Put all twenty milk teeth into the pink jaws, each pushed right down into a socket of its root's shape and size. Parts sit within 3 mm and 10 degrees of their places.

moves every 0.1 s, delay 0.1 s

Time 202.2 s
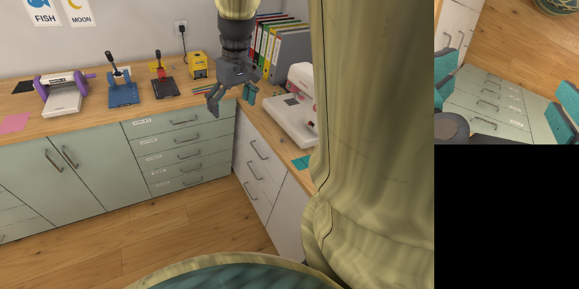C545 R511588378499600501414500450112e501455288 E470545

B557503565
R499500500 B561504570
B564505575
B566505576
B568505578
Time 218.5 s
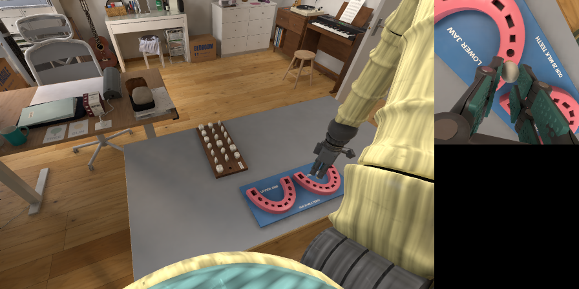C545 R605670381499600500448500415020e593497354 E470545

R500501499
hold
hold
hold
R499499500
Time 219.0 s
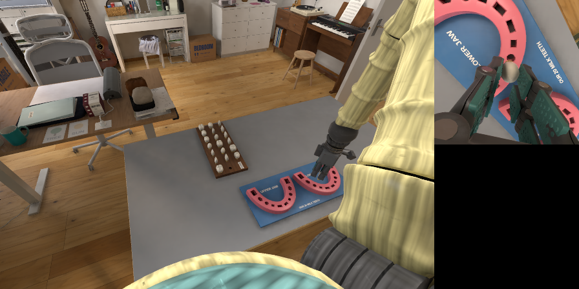C545 R606671381499600500448500414020e593498354 E470545

hold
R498498500
hold
hold
hold
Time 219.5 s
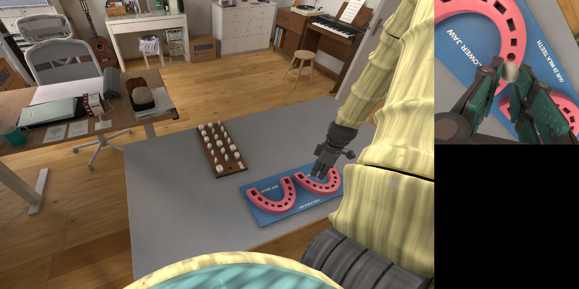C545 R605671381500600500448500414020e593497354 E470545

R498511497499499500500
R496521496499499499500
R497523497
R499519500
R500515499
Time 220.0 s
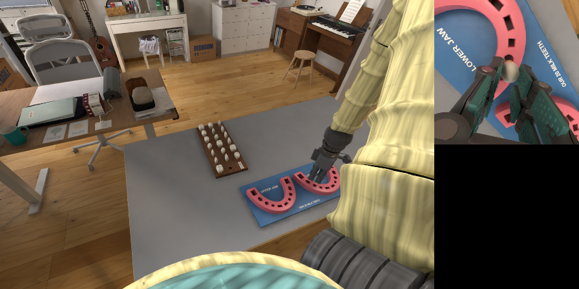C545 R605680380500600499449499414020e593505359 E470545

R500514499
R499515499
R499515499
R499509499
hold
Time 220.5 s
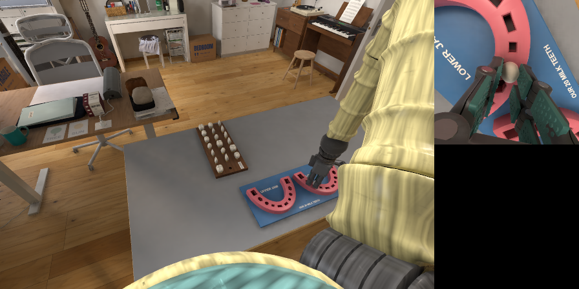C545 R605687380501600499449500414020e594511363 E470545

hold
R499501499500500500510
R499501499500500500508
hold
hold
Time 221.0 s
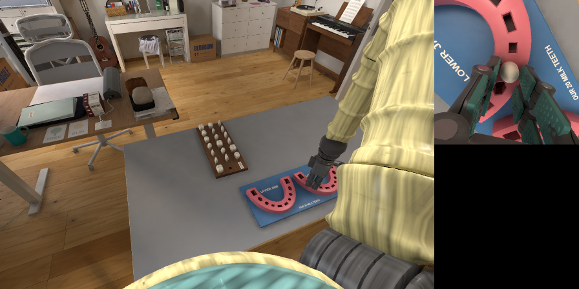C545 R605688380501600500449500414029e594512364 E470545

R499495500
R499489500
R499481500
R500474499
R492470504500503500508
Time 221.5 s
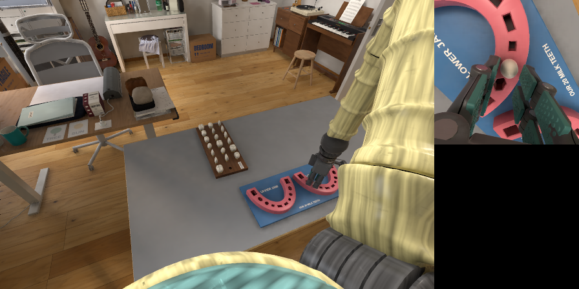C545 R604680380501600500449500414029e593505360 E470545

R478470512500507500500
R465476520500509500500
R458485524500510500500
R456493525500510501500
R455497525500510501500
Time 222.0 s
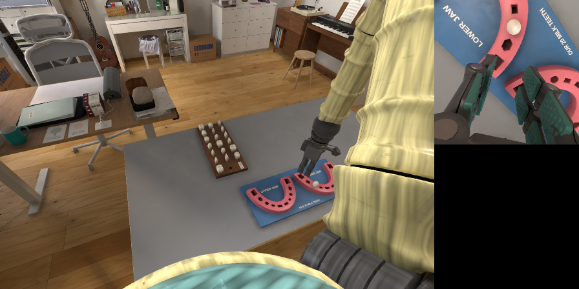C545 R587670390500600500436500423037e575497361 E470545

R455499526500510501500
R454500526500510500500e454505512
R454500525500510500500e453505511
R454500526500510501500e456506509
R454500526501510501500
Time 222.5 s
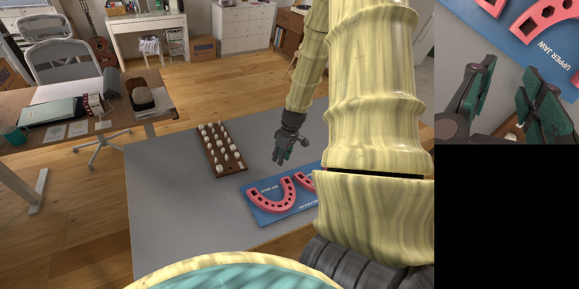C545 R565670403501600499424500435037e549499367 E470545

R455500525501510501500
R455500526501511501500
R455501525500510500500
R454504525500510500500
R455508525501510501500
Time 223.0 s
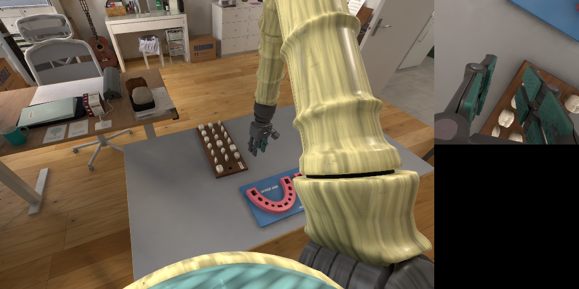C545 R538670419500600499412500453037e525505369 E470545

R460513522501510501500
R470517517500509501500
R480518512500507500500
R490515506501504500500
R497510502501502501500
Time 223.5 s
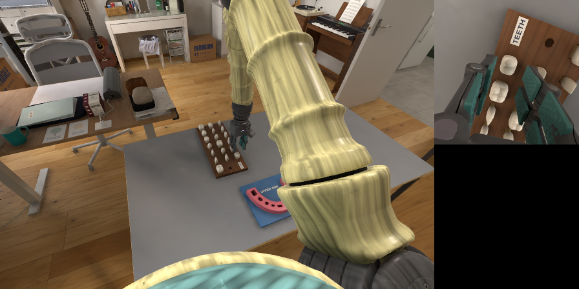C545 R524678427500600499406500466037e512516372 E470545

hold
hold
R499499499
hold
hold
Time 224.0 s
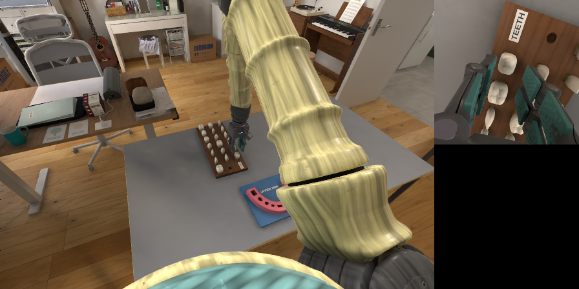C545 R524680427499600500406499467037e513516373 E470545

hold
R501500500
hold
hold
hold
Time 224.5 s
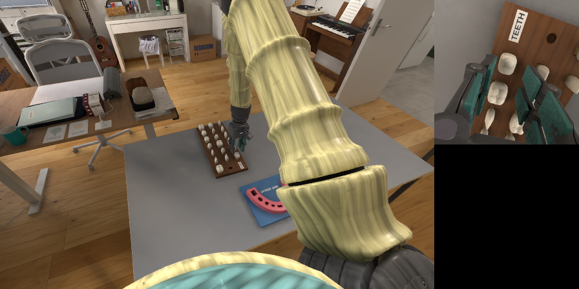C545 R524680427499600500406499467037e513516373 E470545

R501512499500500499500
R502524500e496520509
R501524500
R500516500
R500507499
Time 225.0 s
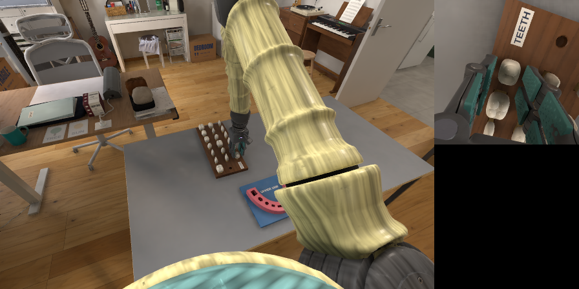C545 R524689427500600500406500467037e512524376 E470545

hold
hold
R500500500500501500463
hold
hold
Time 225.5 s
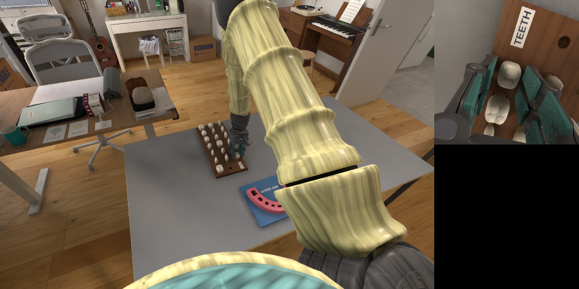C545 R525689427500600500405500468025e513524377 E470545

hold
hold
hold
R500493500
R500484500
R499473500
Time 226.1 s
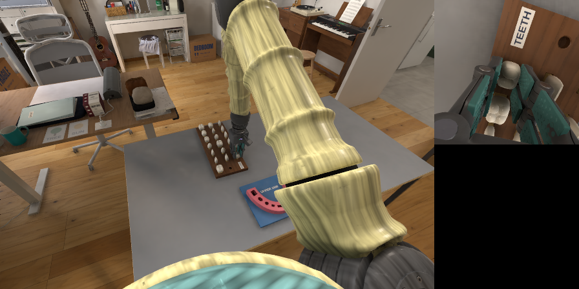C545 R525687427500600500405500468023e513522375 E470545

R501466498500499500500
R510460493500496500500
R523460487500494500500
R536469481500493500500
R545482476499493500500e534476492
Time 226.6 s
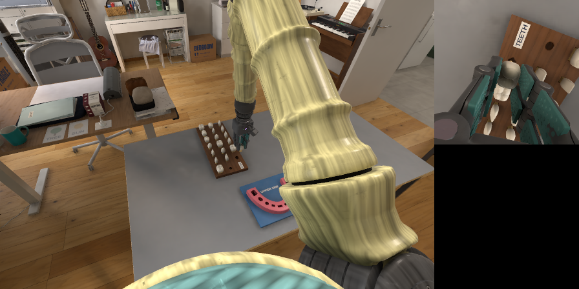C545 R531669424499600501408500462023e521504368 E470545

R548492473499493500500e538483495
R548496473500493499500e543487496
R549498473500493499500e545489496
R550498472500493499500
R549499472499492500500
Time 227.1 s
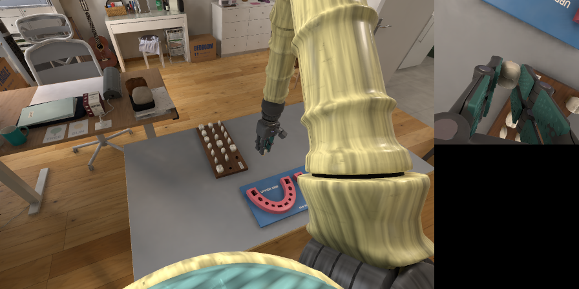C545 R560665408499600501414500448023e545497365 E470545

R548500473499492500500
R549500473500493499500
R549501472500493499500
R548503472500493499500
R547506473500493499500
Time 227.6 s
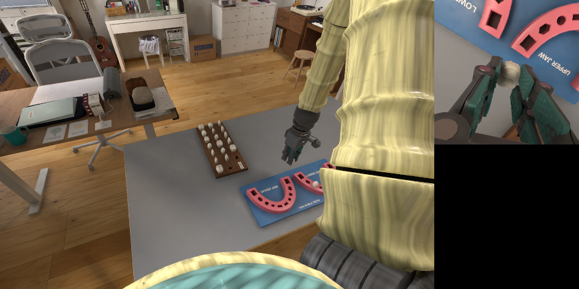C545 R586666393499600500423499437023e572495360 E470545

R539509479500494499500
R528511484499494500500
R516511491499496499500
R507509496500498499500
R502505498
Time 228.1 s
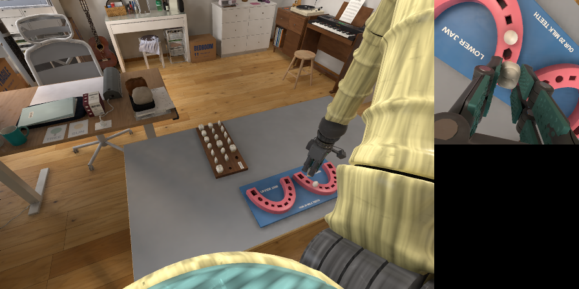C545 R599672385499600500428499430023e585499358 E470545

R500501499
hold
hold
hold
hold
R499500500
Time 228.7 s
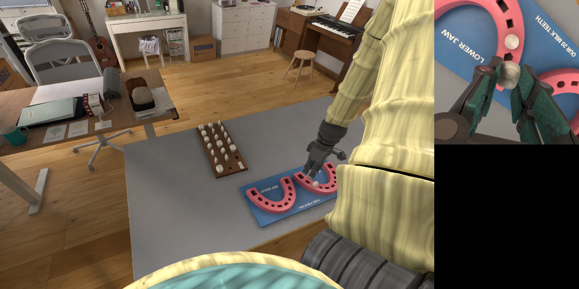C545 R600673385500600500429500430023e586499358 E470545

R498500500
hold
hold
R500499499
R500500499
R501507499501500498500
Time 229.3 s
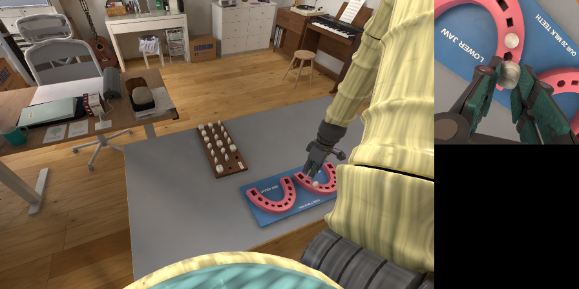C545 R599673385500600500429500430023e586499359 E470545

R501515498501500496500
R501518499
R500517500
R500515499
R500514498
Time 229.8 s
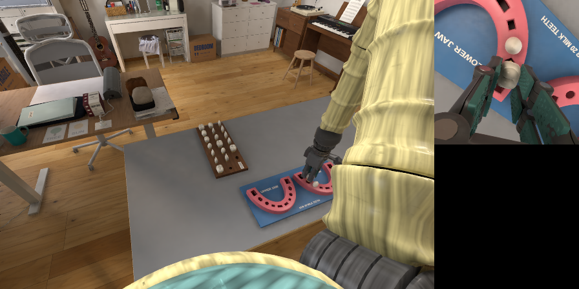C545 R600682385503600501429503430023e584507365 E470545

R499515499
R499515499
R500509499
hold
hold
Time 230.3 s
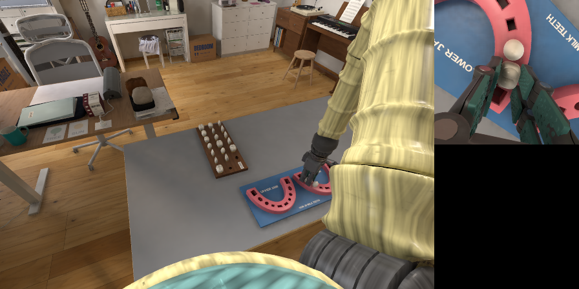C545 R600687385503600501429503430023e586511367 E470545

R499501500500500500510
R499501500500500500508
hold
hold
R500498499
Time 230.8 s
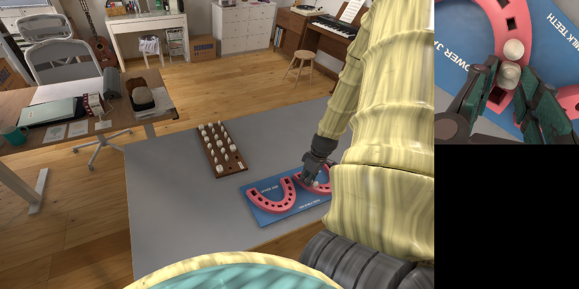C545 R600687385503600501429503430032e586512367 E470545

R500492499
R499485500
R499477500
R497472501500501500510
R485470509500503500500
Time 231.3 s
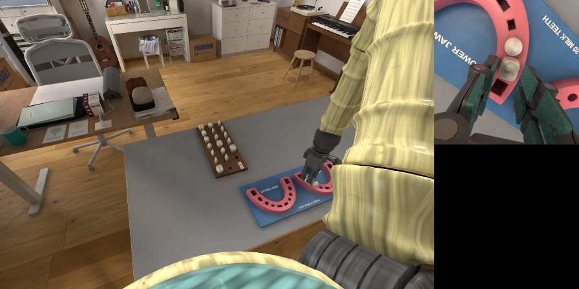C545 R599679385503600501428503430033e584504363 E470545

R472471519500505500500e462478497
R461480526500506500500e455487504
R455490529500506501500e454496508
R455497530500506501500e455503511
R455499531500506501500e457505510
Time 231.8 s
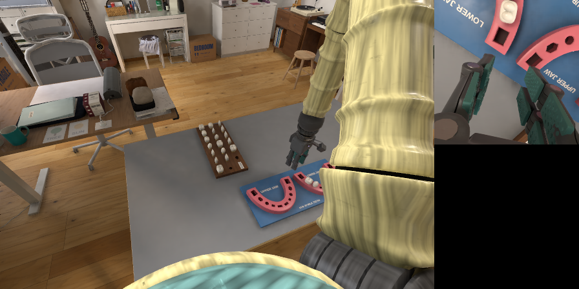C545 R580670399503600501421502438042e561498365 E470545

R454499531500507501500e459506509
R454499530500507501500
R455499530500506501500
R455500530501506501500
R455501531501506501500
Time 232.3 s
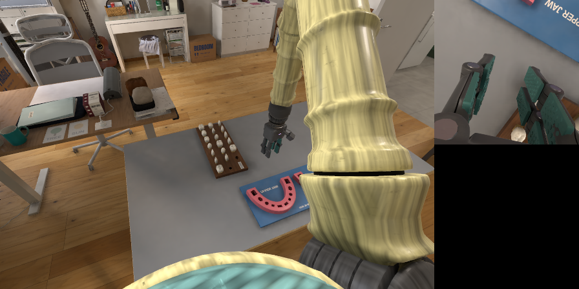C545 R553669417502600500414502450042e538503369 E470545

R455501530500506501500
R454501530500506501500e458514503
R454502530501506501500
R455506530501507501500
R458510529500507501500
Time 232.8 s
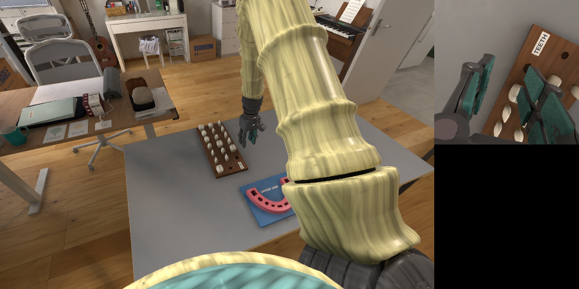C545 R532671432501600500409501459042e516512371 E470545

R465515524500506501500
R474518517501505501500
R486517509
R495513503501502500500
R499506500500501500500
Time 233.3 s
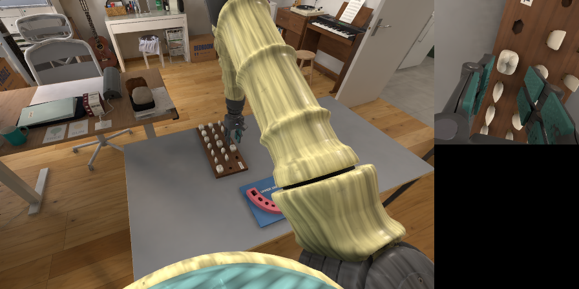C545 R519680440500600500406500467042e507523374 E470545

hold
R500499500
hold
hold
hold
hold
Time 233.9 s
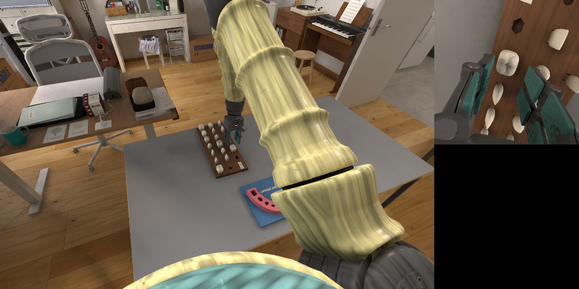C545 R520680440500600500406500467042e507523375 E470545

hold
R501500499
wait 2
R499499500
R500506500
R500518501
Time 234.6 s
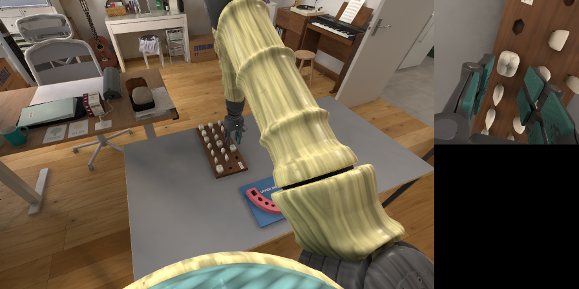C545 R520681441500600500406500467042e507524375 E470545

R501524501
R501521501e501516507
R501511500e500510504
R500504498e500503501
Re501500500
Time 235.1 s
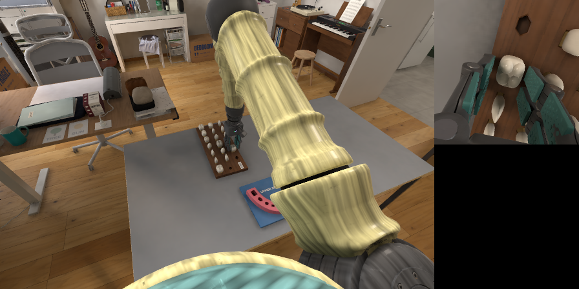C545 R520689441500600500406500467042e508531378 E470545

hold
R500499500500500501460
R500499500500500501460
R500499500500500500463
hold
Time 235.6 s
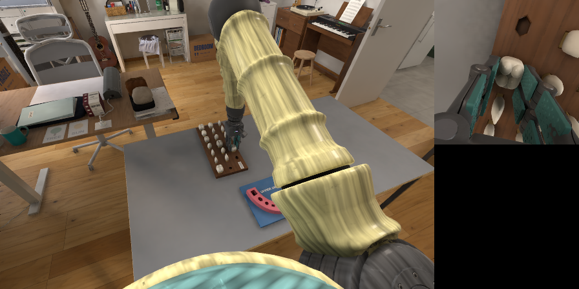C545 R520689441499600500406499467028e509530378 E470545

hold
hold
hold
hold
hold
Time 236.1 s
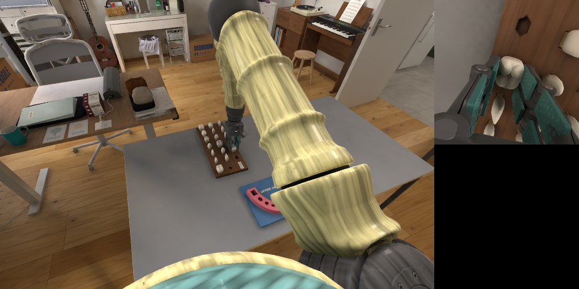C545 R520689441499600500406499467028e509530378 E470545

R499493499
R499485499
R500473500
R502465499e497475488
R512460493500499500500e503467485
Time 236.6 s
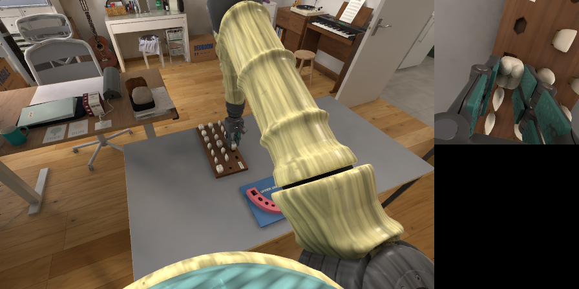C545 R520679441499600500406499467028e508522375 E470545

R523460485500498500500
R536470477500497500500
R544482472499497500500
R548493471499497500500
R549497471500497499500
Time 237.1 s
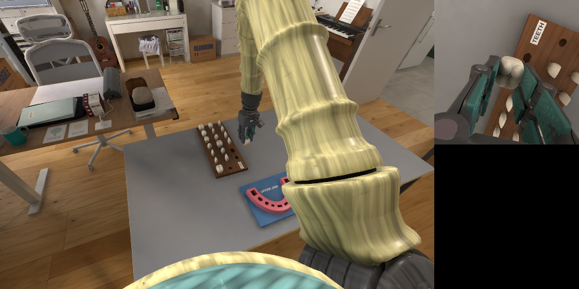C545 R539666429499600500408499462028e524506369 E470545

R548499469500497499500
R548498469500497500500
R548498469499496500500
R549499470499496499500e539491494
R548501470500497499500e539493494
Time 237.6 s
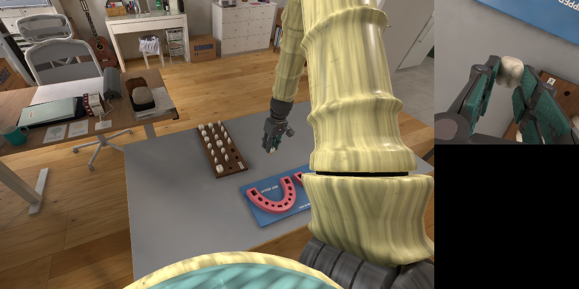C545 R565666412499600500410499456028e548499367 E470545

R548501469500497499500e542494492
R548503469500497500500e544497492
R547506470499497500500e542501493
R538509476499497499500e536504495
R527512483500498499500e528507498
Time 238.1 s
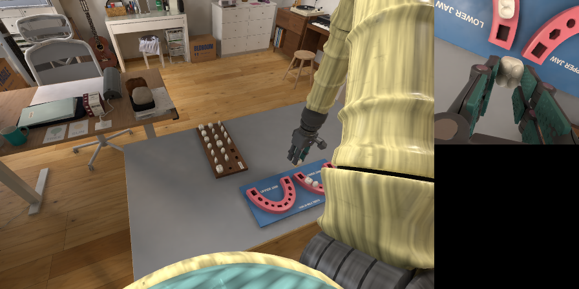C545 R590669397498600500413499451028e572498362 E470545

R515511490
R507509495500499499500
R502505498
hold
hold
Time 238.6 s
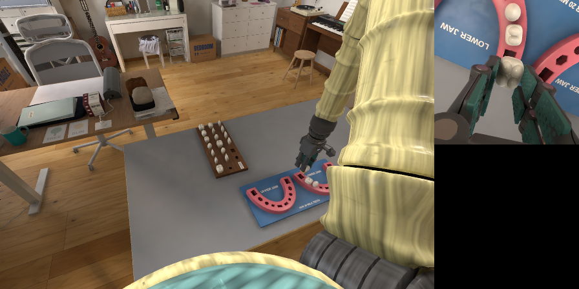C545 R595673394499600500414500449028e577501363 E470545

hold
hold
hold
R498499500
hold
hold
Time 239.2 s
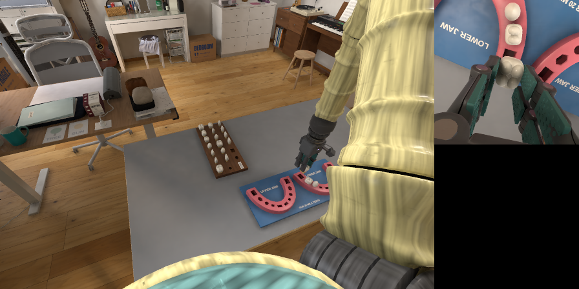C545 R594673394499600500414500449028e576501363 E470545

hold
R500512499499500500500
R500524499499500499500
R501526499499500499500
R500520500
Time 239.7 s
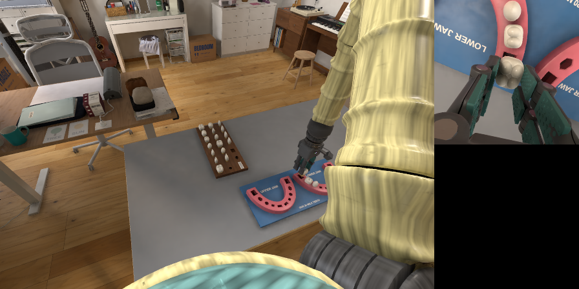C545 R594681394500600499414500449028e577508368 E470545

R500517499
R499515499
R499509499
hold
hold
